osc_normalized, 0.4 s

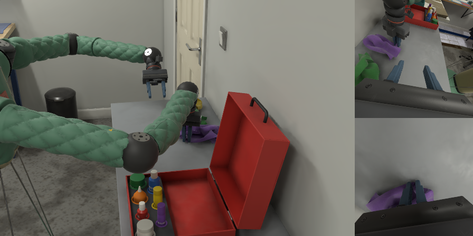R 818 46 13, 0 0 -100, -94 34 0, 11. L 719 233 140, 0 -82 -58, -100 0 0, 52. Base. Camera 532 -1376 831, 15 88 -45, 99 -17 1

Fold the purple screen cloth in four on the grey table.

[0.000, 0.000, 0.000, 0.000, -0.008, 0.000, 0.90, 0.000, 0.000, 0.000, 0.000, 0.000, 0.000, 0.06, 0.000, 0.000, 0.000]
